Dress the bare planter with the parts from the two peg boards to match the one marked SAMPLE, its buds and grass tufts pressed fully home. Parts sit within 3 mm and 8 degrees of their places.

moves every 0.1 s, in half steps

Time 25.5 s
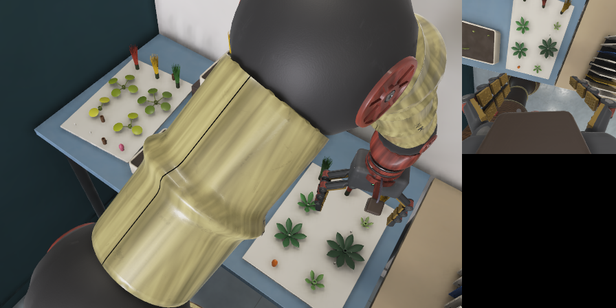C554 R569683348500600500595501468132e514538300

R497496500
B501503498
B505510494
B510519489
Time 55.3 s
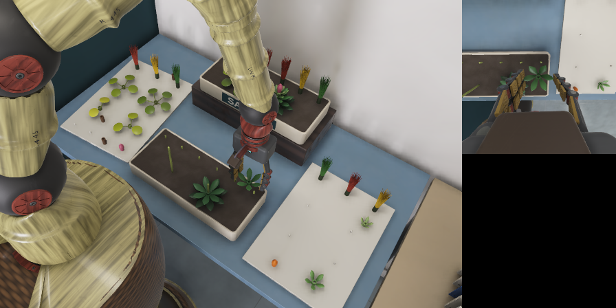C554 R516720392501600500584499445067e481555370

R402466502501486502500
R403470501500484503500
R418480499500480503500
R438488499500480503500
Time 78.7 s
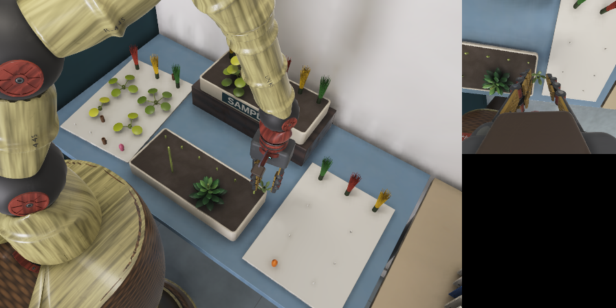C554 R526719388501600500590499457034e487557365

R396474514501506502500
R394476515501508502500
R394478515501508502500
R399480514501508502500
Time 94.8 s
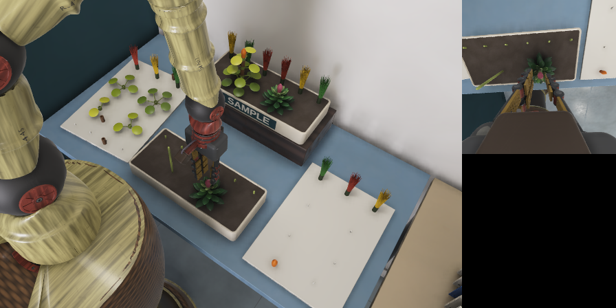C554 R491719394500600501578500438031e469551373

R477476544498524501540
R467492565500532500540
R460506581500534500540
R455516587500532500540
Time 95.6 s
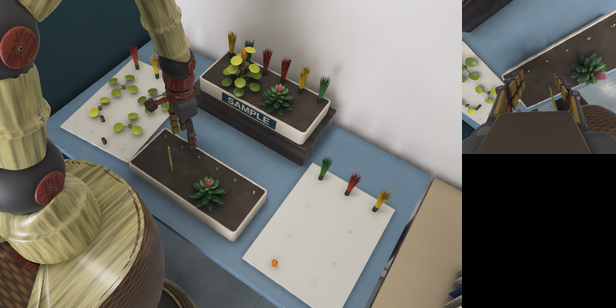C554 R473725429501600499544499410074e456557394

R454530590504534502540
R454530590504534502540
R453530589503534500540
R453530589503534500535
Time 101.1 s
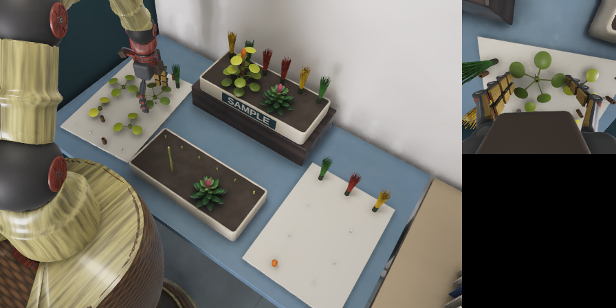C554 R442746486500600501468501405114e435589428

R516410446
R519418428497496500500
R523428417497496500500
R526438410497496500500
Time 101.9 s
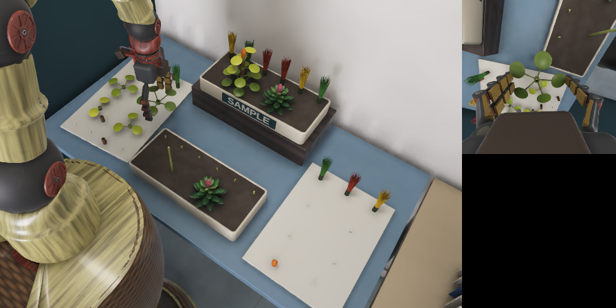C554 R452718452500600501473501404114e440557402

R528458398497496500500
R528460398
R530460399497498500500
R528462398497498500500
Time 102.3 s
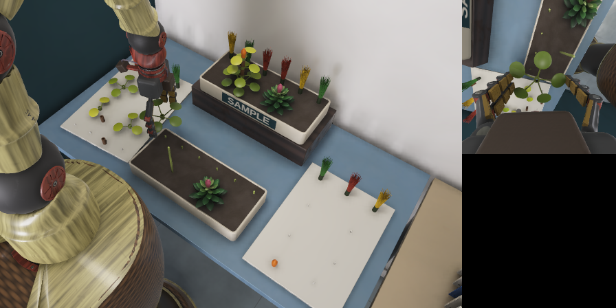C554 R458710431500600501476501403114e443546386

R528466401497496500500
R525474413497496500500
R520484433497496500500
R512496460
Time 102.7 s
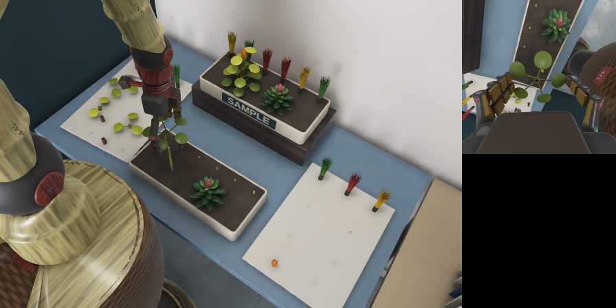C554 R464704412500600501478501402114e445540373

R505506483
hold
R500500497
hold
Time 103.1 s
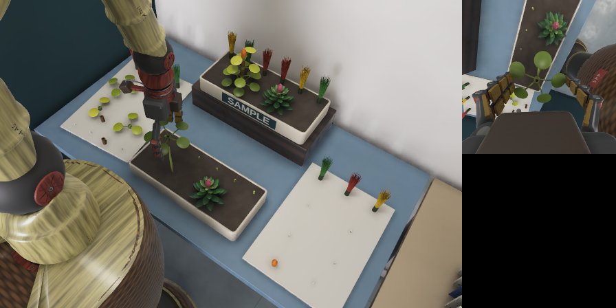C554 R464705411500600500479500402114e445540374

hold
hold
hold
R502498499
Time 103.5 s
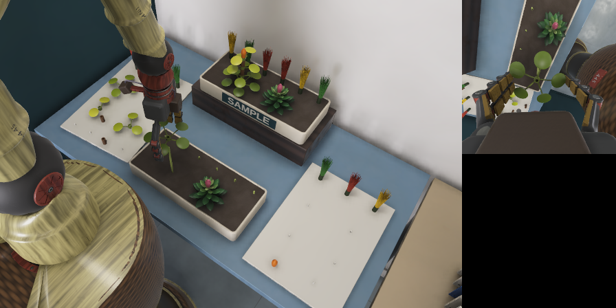C554 R464705411500600500479500402114e445540374

hold
hold
hold
hold
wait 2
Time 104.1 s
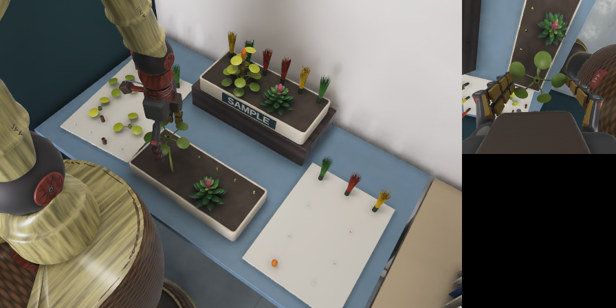C554 R464705411500600500479500402114e445540374

R500508497
R497518497
R496526495
R496528495
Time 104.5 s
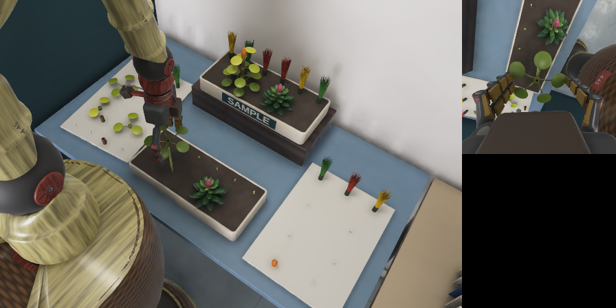C554 R464710410500600500479500402114e447543377

R498522494
R499514496
R500510497
R500508497
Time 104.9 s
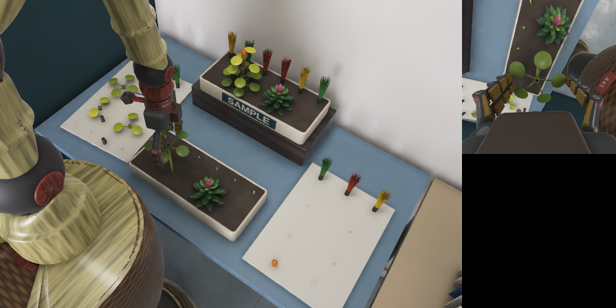C554 R464714410500600500479500402114e448546380

R500504497
hold
hold
hold
R500508497
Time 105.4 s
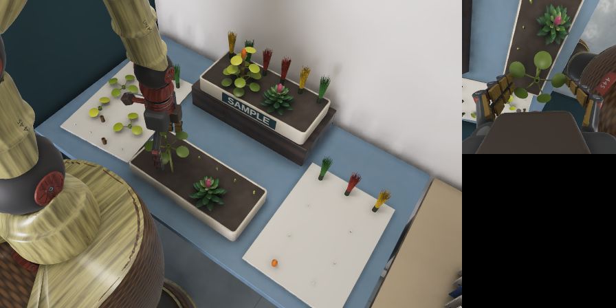C554 R464715410500600500479500402114e448546380

R500524497
R500546497
R500562497
R500574497
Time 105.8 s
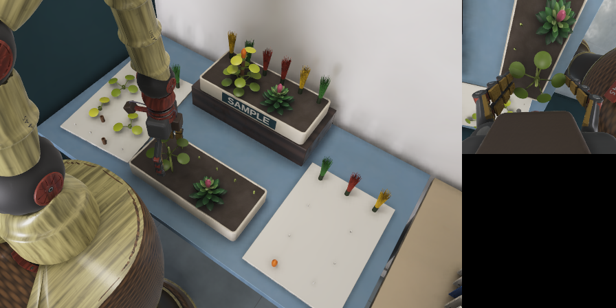C554 R464725410500600499479499402114e452554388

R499578498
R499572498
R500562497
R500544497
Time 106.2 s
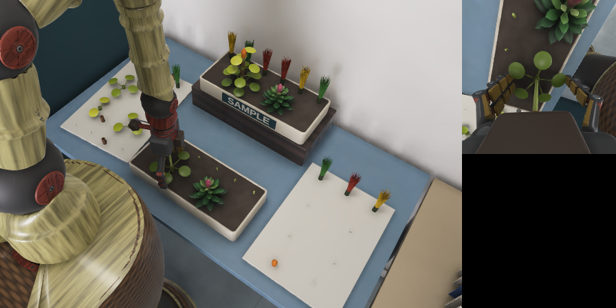C554 R464741410500600500479500402114e457568397

R500524497500500500515
R500508497
hold
hold
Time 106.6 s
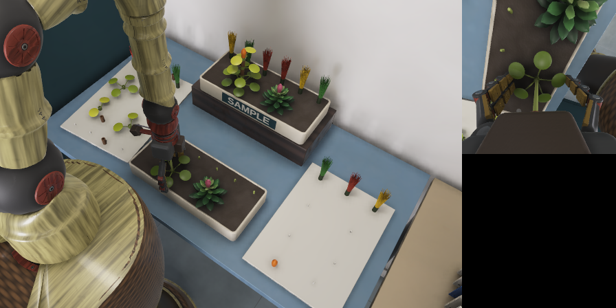C554 R464745410500600499479500402114e457572398

hold
hold
hold
hold
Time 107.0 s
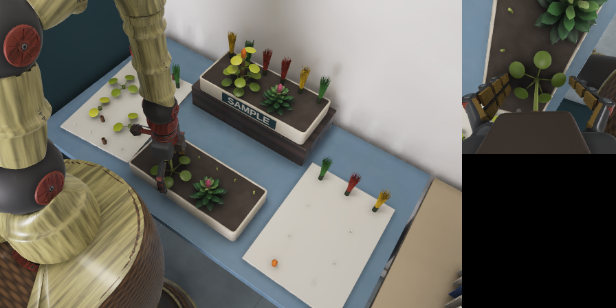C554 R464745410500600500479500402129e457572398

hold
hold
R500484497
R499470498502498499460
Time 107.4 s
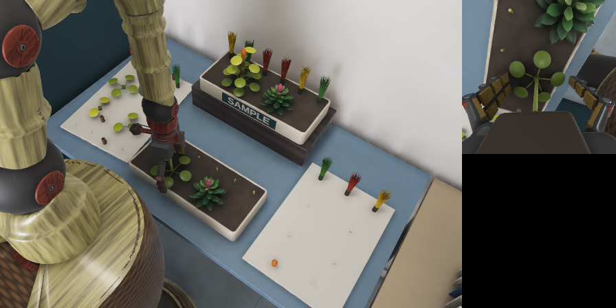C554 R464743410500600500479500402129e457571397

R487460506502492499460
R472456513500486500460
R451464529500476500500
R434478540498468501460
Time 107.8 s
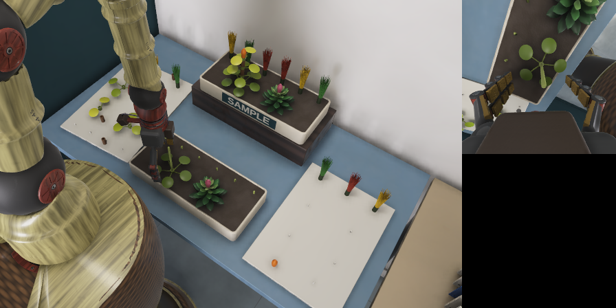C554 R456735415501600500493500400114e450564395

R421492548498466501460
R412500553500470503460
R407506554501472502460
R407510554501474502460
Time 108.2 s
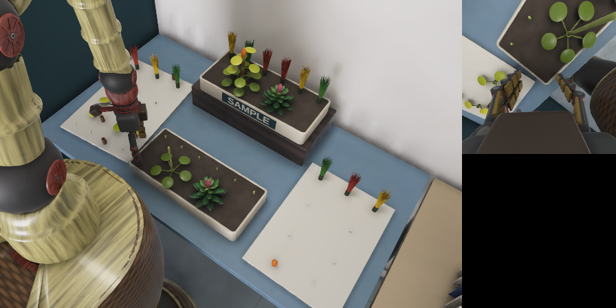C554 R436736427501600500516499401077e435564402

R407512554501476502460
R407514554501478502460
R409516553501474504460
R414518549501470504500
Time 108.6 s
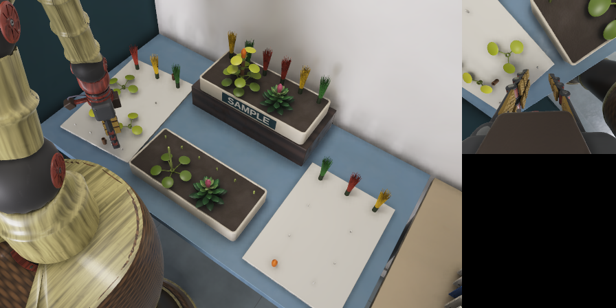C554 R416739439501600499534499406041e420569408

R429520542501468502500
R445518531501468502500
R470514517503478503500
R489510506503490503500
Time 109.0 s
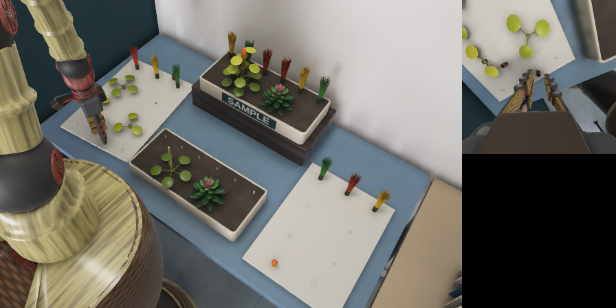C554 R406744445501600500552500414023e412574412

R499506498
hold
R499498498500500500500
hold
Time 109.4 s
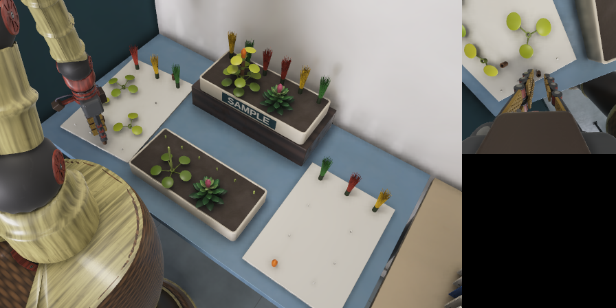C554 R406744445500600500552500415023e411575413

hold
R502504496
R502512496
R502520496
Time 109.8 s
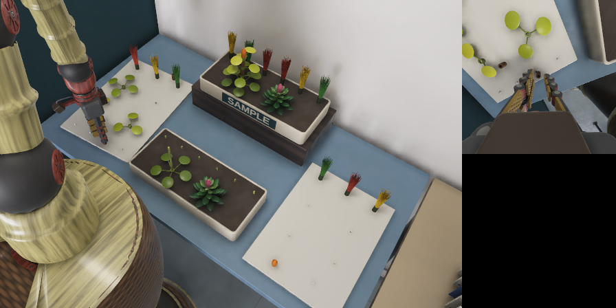C554 R406747444500600500552500415023e411577414

R500522497
R502518496
R500510497
R500504497
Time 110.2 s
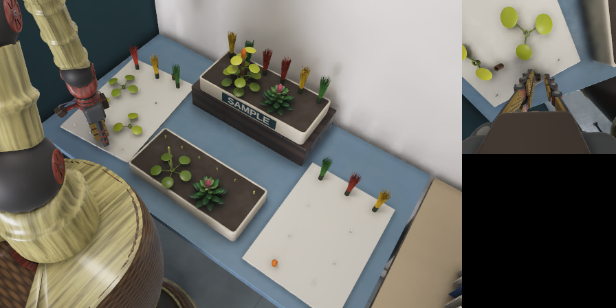C554 R406751444500600500552500415023e411581416

R500498497
hold
R500496497500500500476
hold
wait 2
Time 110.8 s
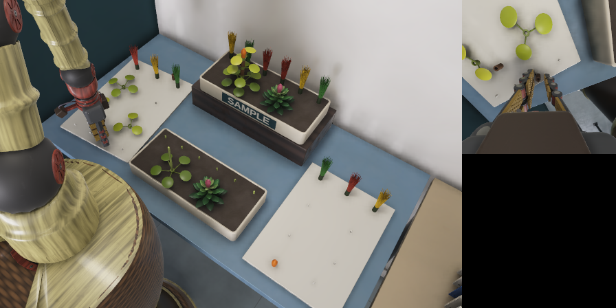C554 R406751444500600500552500415023e411581416

hold
hold
hold
hold
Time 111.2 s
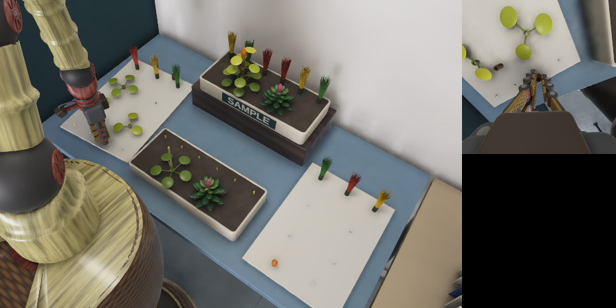C554 R406751444500600500552500415010e411581416

hold
hold
hold
hold
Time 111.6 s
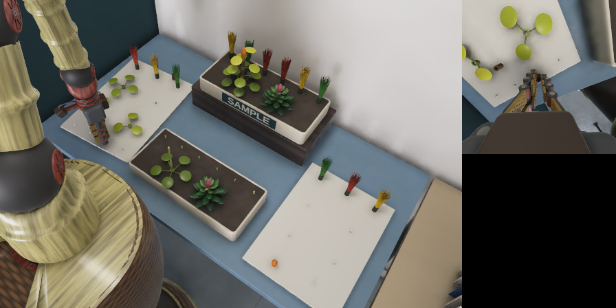C554 R406751444500600500552500415009e411581416

R502486499
R503472497
R514458489501494502500
R529450479500488500500
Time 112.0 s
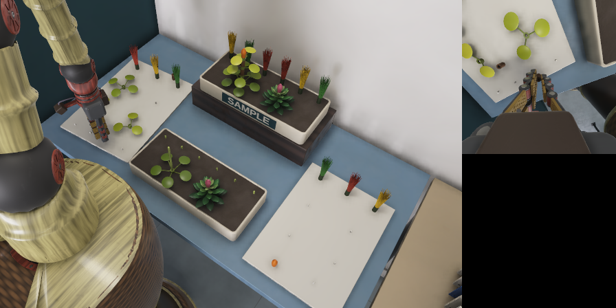C554 R409745443500600501555501416009e412576414

R550440470500486500500
R564434462500486500500
R572432455499488498500
R573434454499490498500
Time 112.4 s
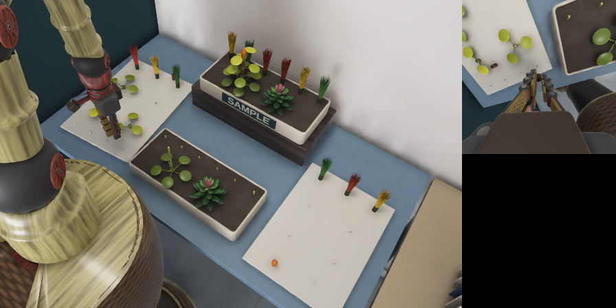C554 R423731435500600501563501422009e422563404

R573436454497490500500
R575436456497488500500
R576436454497488497500
R576436452497488497500
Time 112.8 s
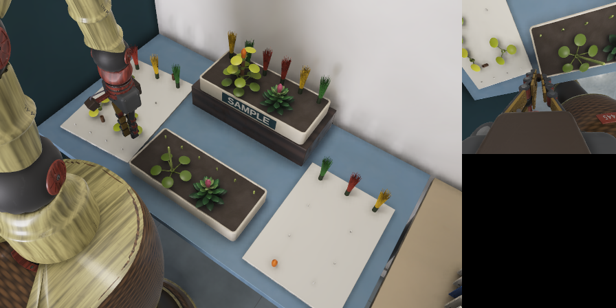C554 R439717426499600501569501428009e433551392

R576438452499488498500
R576438454499490498500
R578440453497488497500
R576444454497486497500
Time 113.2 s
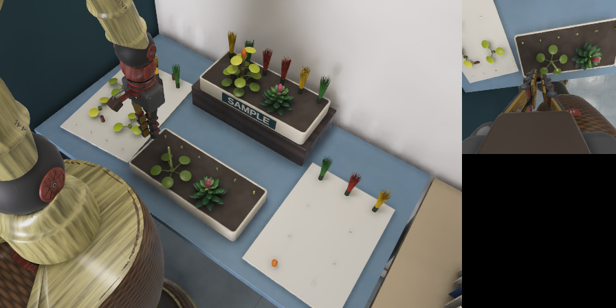C554 R456704416499600501575501434009e440541377

R563456460496486498500
R547470470496486498500
R529488482499490498500
R512500493
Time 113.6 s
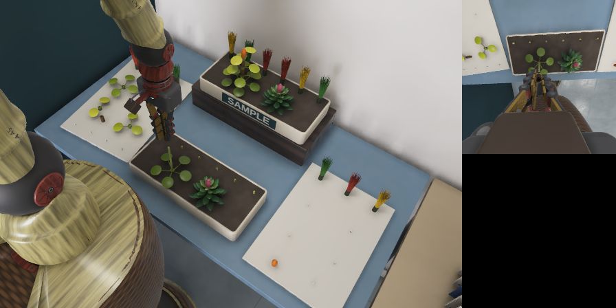C554 R464700411499600501581501441009e443537369

R505504496499498498500
R502500499
hold
hold
hold
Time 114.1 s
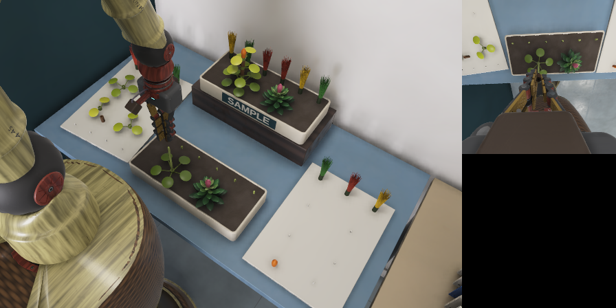C554 R465700411500600500581500441009e443538370

hold
hold
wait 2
R500506497
R499516496
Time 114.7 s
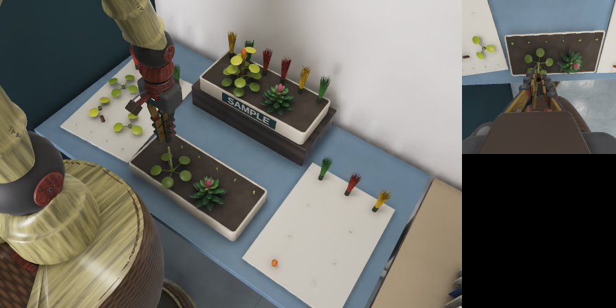C554 R465702411500600500581500441009e444538371

R499526496
R500528497
R500522497
R500514497
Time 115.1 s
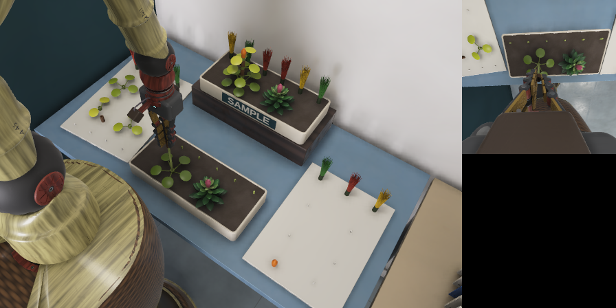C554 R464708411500600499581500441009e446542375

R499510496
R500508497
hold
hold
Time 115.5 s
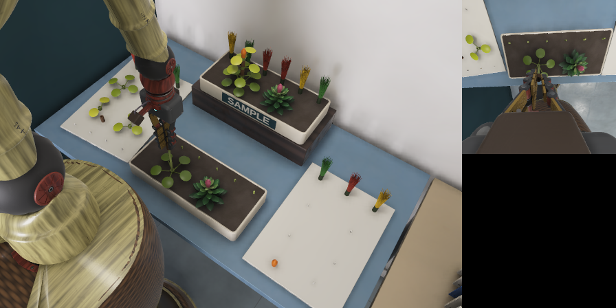C554 R465709411500600500581500441009e447543377

hold
R500506497
R500520497
R500542497
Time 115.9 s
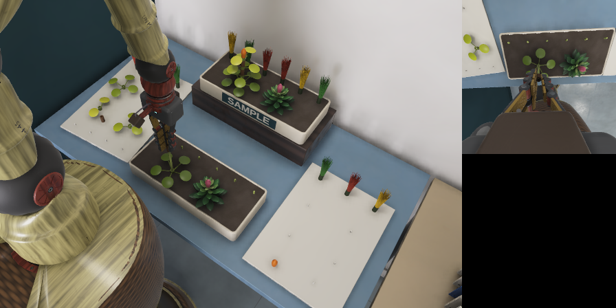C554 R465713411500600500581500441009e448545379

R500558497
R500568497
R500570497
R500566497
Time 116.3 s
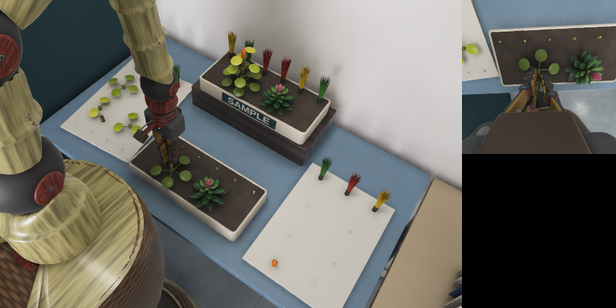C554 R465728411500600499581500441009e453556389

R500556497
R499536496
R500520497503500500515
R499508496
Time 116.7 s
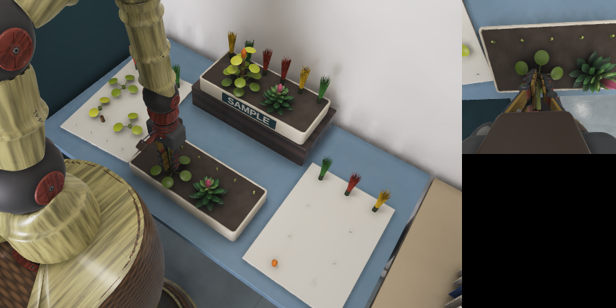C554 R465736411499600500581500441009e456564394

hold
Re479510471
Re480510472
hold
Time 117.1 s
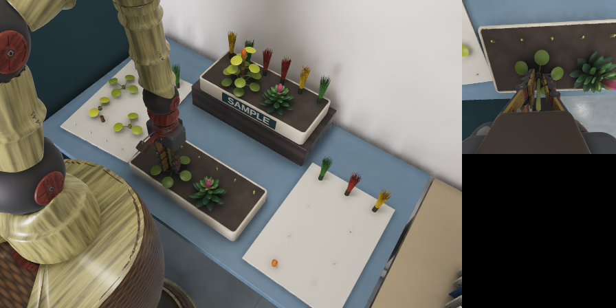C554 R464737411500600500581500441022e456565393

R500496497e486506483
hold
hold
Re493504495
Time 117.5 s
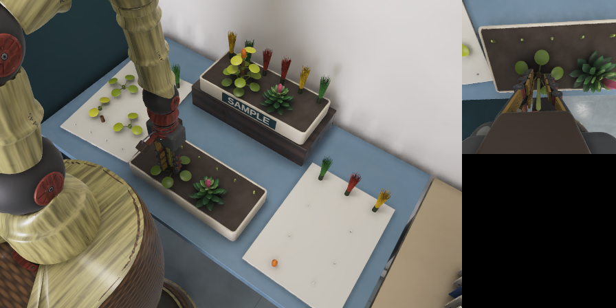C554 R464736411500600500581500441024e455565391

hold
hold
R502484499
R502468499
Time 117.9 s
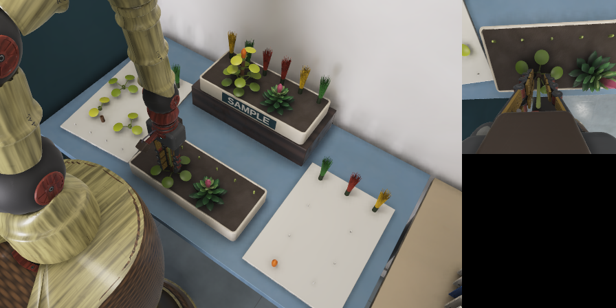C554 R465735411500600500581500441024e454565390

R500444497
R499424496
R500404500
R498398504499500498540
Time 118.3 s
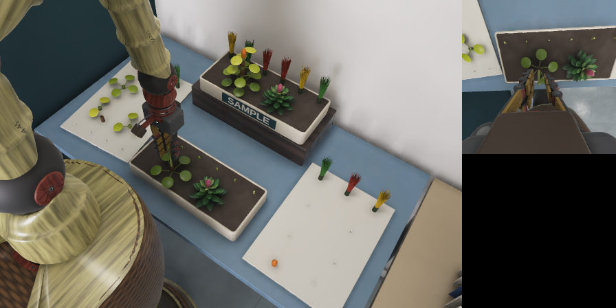C554 R464717412500600501581500441024e449552381

R489410524499498498540
R476432547498498501540
R462464571498496501540
R455494587500494500540
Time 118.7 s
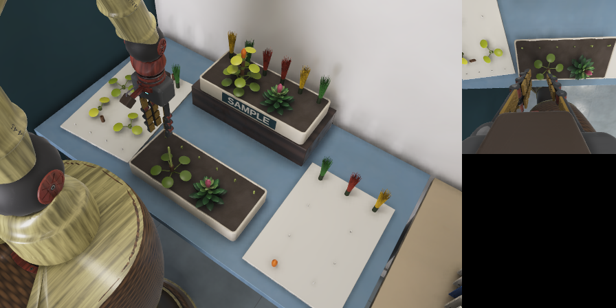C554 R458706423501600500582499443040e441544376

R452518590498494501540
R452528587501496502540
R452536584501496502540
R453540579501494502540
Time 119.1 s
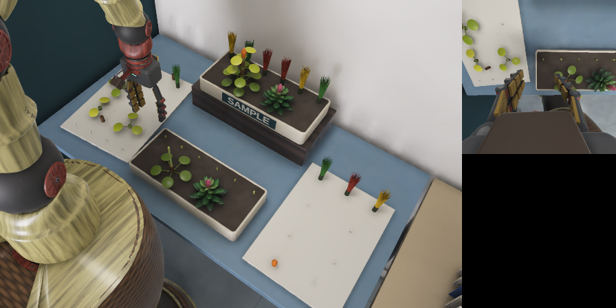C554 R447713443501600499584499446076e437551391

R454542580503494503540
R454542583504496502540
R454542583503496500540
R454542583503494500533
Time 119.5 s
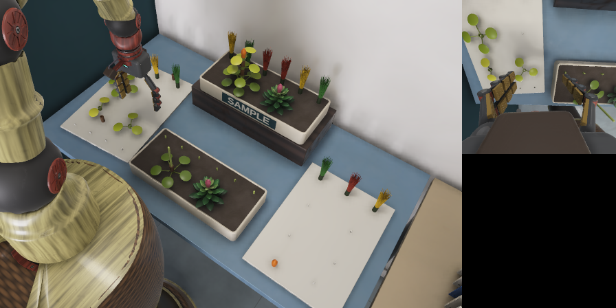C554 R437723461501600499586499449111e432562405

R454542583
R454542583504496502500
R454542583504496502500
R454542580503496500500
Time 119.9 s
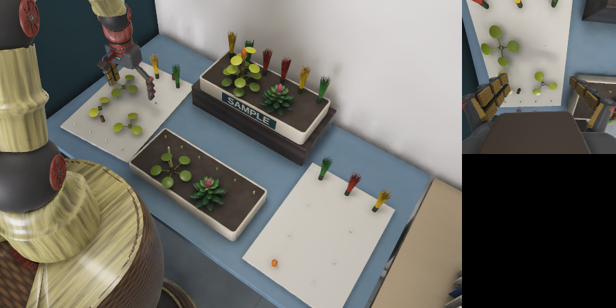C554 R427732479500600499588499452131e427575417

R454542580501496502500
R455544582501496502500
R455546582503496500500
R456546576503496500500
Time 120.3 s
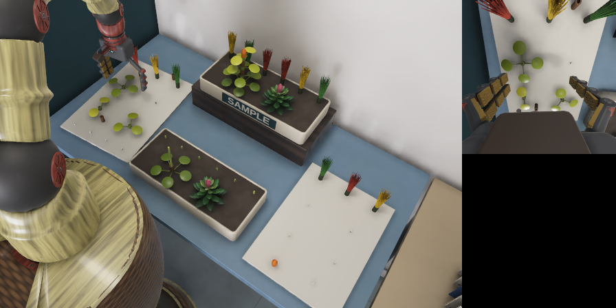C554 R417742497500600498589499454131e421591428

R465540562504494502500
R475534543504494502500
R488522523
R495514507
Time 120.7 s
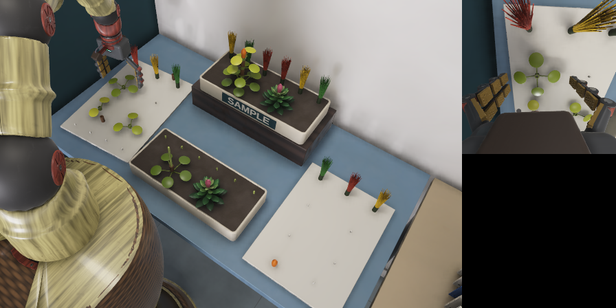C554 R412749506500600499590500457131e418603433

hold
hold
hold
R496504498
